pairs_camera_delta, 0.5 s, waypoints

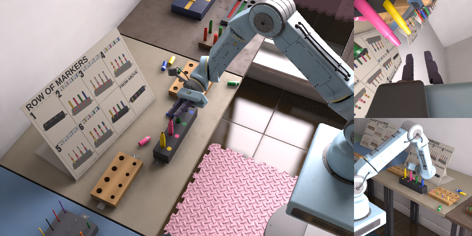R -12 -19 1348, -62 73 -29, 62 23 -75, 22. Base. Camera 1207, 0 -61 -79

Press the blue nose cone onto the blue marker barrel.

position x=-4 y=-31 z=+38 rotation rx=+7.0 ry=+24.9 rz=-31.5 | base forward=+0 left=+0 turn_left=+0.0
